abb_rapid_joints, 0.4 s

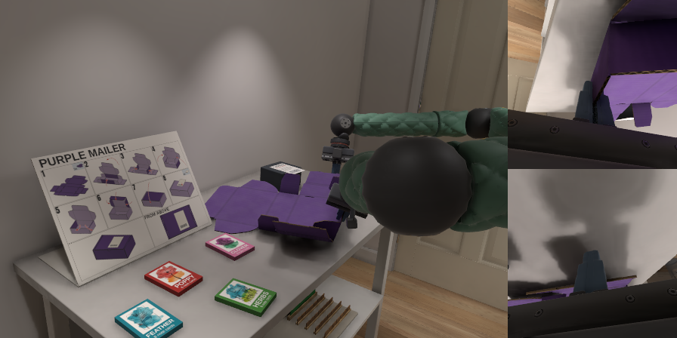R joints 75 44 -80 79 103 -79 109, 895 -245 880, -10 42 -90, -97 -23 0, 0. L joints 91 44 -109 114 -113 35 2, 760 39 883, 35 -54 -77, 93 27 24, 3. Torso joints 654. Base. Camera 430 1051 1347, 50 -81 -31, -84 -54 4
T_ROB_R: MoveAbsJ [75.0,43.5,-79.5,79.5,102.9,-78.7,108.9], vmax, fine, tool0;
T_ROB_R: g_MoveTo 0.0;
T_ROB_L: MoveAbsJ [91.4,43.6,-109.3,113.8,-113.3,34.7,2.5], vmax, fine, tool0;
T_ROB_L: g_MoveTo 2.6;
Set_torso [653.9];
Set_base [0.0,0.0,0.0];

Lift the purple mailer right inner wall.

T_ROB_R: MoveAbsJ [78.2,42.1,-78.5,83.9,104.3,-80.2,115.7], vmax, fine, tool0;
T_ROB_L: MoveAbsJ [91.6,42.9,-109.5,113.7,-113.5,35.8,3.0], vmax, fine, tool0;
T_ROB_L: g_MoveTo 0.0;
Set_torso [655.1];
Set_base [0.1,-0.1,0.0];
